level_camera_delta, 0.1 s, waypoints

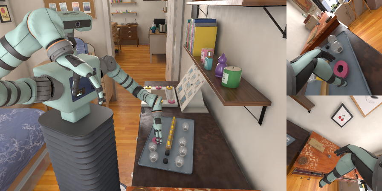R -154 219 462, 0 100 0, 88 0 -48, 81, tips 13 -10 103, 18 89 104, 3 90 105. L 63 680 870, 0 100 0, -16 0 99, 71, tips 13 1 105, 18 -81 106, 3 -84 105. Base. Camera 713, -1 43 90, 100 2 0

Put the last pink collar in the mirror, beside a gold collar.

R500500500500500500500 L499515500500500500487t499493500i500507500m500508500 B500500500
